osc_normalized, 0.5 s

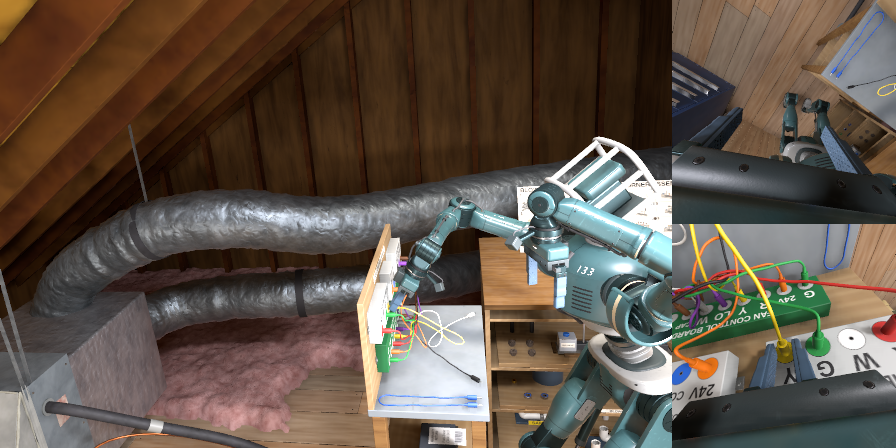R 580 -201 234, 51 -18 -84, 34 94 0, 22. L 331 250 448, 0 0 -100, 0 -100 0, 110. Base. Camera 886 1316 1038, -10 -94 -32, -98 14 -11

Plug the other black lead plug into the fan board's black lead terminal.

[-0.078, 0.038, 0.054, 0.023, 0.066, -0.033, 0.54, 0.000, 0.000, 0.000, 0.000, 0.000, 0.000, -1.00, 0.000, 0.000, 0.000]
